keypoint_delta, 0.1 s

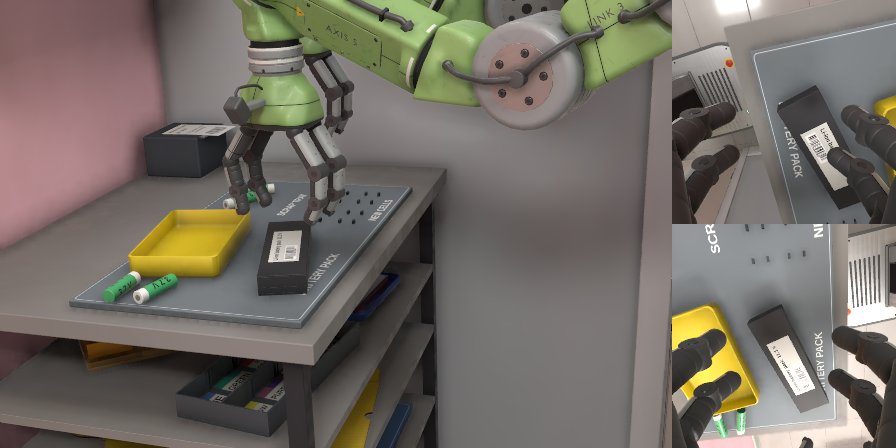R -57 253 1156, 1 100 0, 91 -1 -42, 76, tips 18 -49 147, 18 43 147, -18 43 147, -18 -43 147. L -71 300 959, 0 100 -1, -86 1 52, 76, tips 18 49 147, 18 -43 147, -18 -43 147, -18 43 147. Base. Camera 425, -2 32 95, 100 5 0

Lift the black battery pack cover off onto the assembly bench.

R482512493494499468502500532t500498500i500498500m500498500r500502500 L493510517491499470507500536t500499500i500501500m500501500r500499500 B500500500
